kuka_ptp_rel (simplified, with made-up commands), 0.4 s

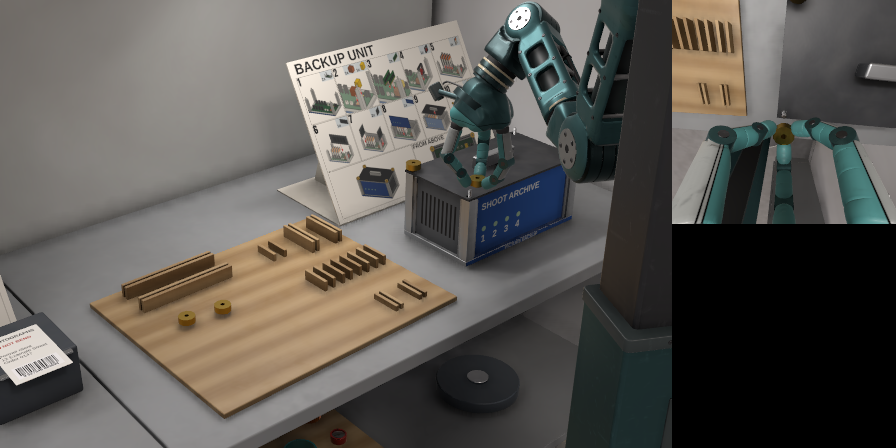R joints -1 9 107 43 -111 105, 412 74 164, 0 0 -100, 7 -100 0, 20, tips 0 -19 151, 16 9 151, -15 9 151. Torso joints 812. Base. Camera -926 557 816, 87 -17 -46, -19 -98 -1

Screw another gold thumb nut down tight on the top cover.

PTP_REL {A1 -0.88, A2 1.17, A3 -3.20, A4 -0.64, A5 2.05, A6 -0.85}
GRIP(5.9)
